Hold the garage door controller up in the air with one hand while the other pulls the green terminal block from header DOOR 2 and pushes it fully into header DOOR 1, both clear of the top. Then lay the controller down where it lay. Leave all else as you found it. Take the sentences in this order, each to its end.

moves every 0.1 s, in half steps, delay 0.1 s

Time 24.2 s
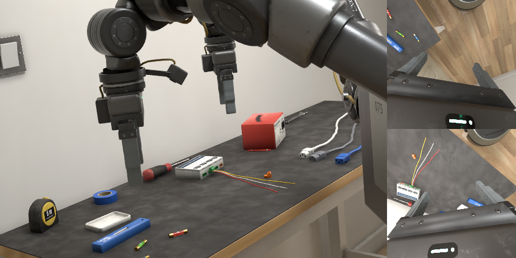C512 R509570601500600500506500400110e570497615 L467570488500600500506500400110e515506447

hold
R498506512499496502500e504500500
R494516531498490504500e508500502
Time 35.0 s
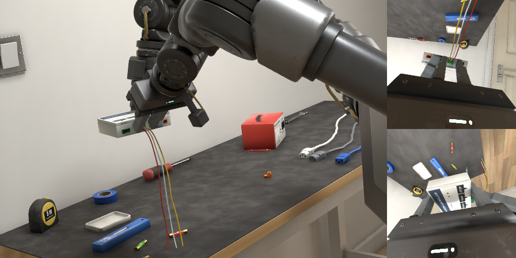C512 R466566562477596486555501417081e539495602 L466564545457564563417499444023e510509440

L493508508
hold
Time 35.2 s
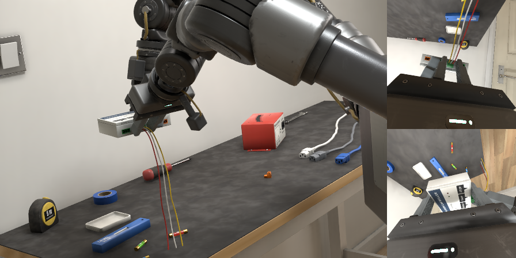C512 R466566562477596486555501417081e539495602 L465565547457564563417499444023e509511442

hold
L501498498500500500477
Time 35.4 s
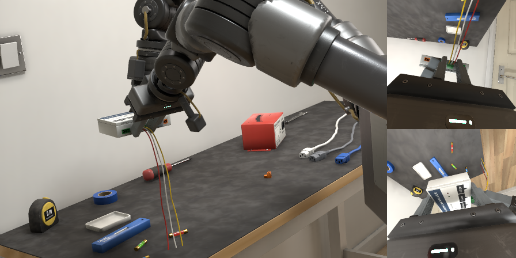C512 R466566562477596486555501417081e539495602 L465566547457564563417499444023e509511443

hold
hold
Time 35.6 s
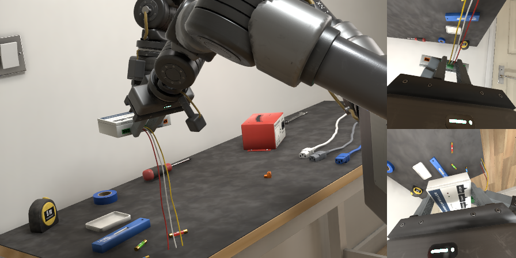C512 R466566562477596486555501417081e539495602 L465566547457564563417499444021e509511443

hold
L500500500
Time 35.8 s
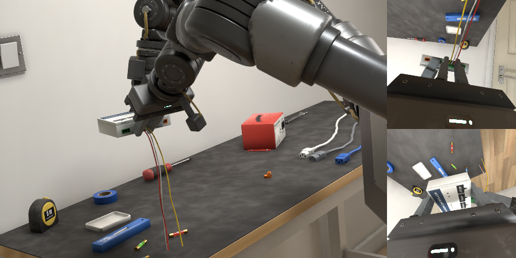C512 R466566562477596486555501417081e539495602 L465566547457564564417499444015e509511443

hold
hold
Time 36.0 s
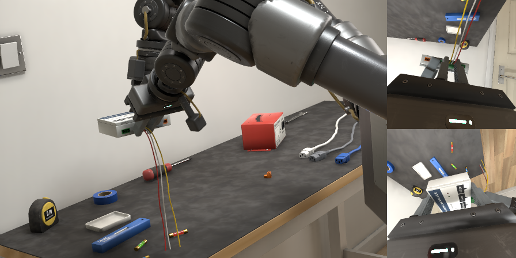C512 R466566562477596486555501417081e539495602 L465566547457564564417499444015e509511443

hold
hold
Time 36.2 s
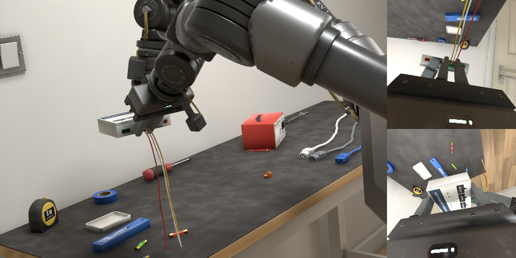C512 R466566562477596486555501417081e539495602 L465566547457564564417499444015e509511443

hold
hold
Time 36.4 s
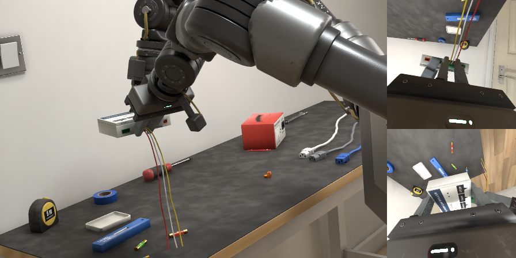C512 R466566562477596486555501417081e539495602 L465566547457564564417499444015e509511443

hold
L503498495498498499500
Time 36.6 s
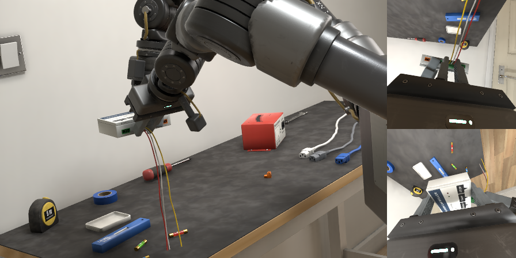C512 R466566562477596486555501417081e539495602 L465566547457564564417499444015e509511443

L507498490498496499500
L511498488496494498500
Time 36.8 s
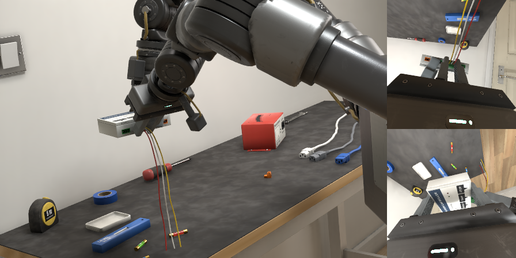C512 R466566562477596485556500417081e539495602 L465566547457565563417499444015e509511443

L513498484496496498500
L514498483e509484491
